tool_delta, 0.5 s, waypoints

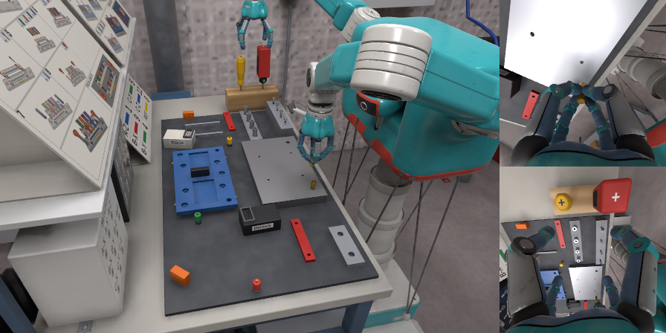R 17 366 1171, 0 100 0, 80 0 -61, 100, tips 0 -57 123, 57 0 123, 0 57 123, -57 0 123. L 167 529 754, -1 100 -2, 6 2 100, 5, tips 0 8 122, 10 0 122, 0 -11 122, -9 0 121. Base. Camera 636, 0 60 80, 100 -1 0

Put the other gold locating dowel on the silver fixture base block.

R500500500500500500501t500500500i500500501m500500501r500500501 L546653512499499500495t500482488i473499480m500529478r526499481 B500500500
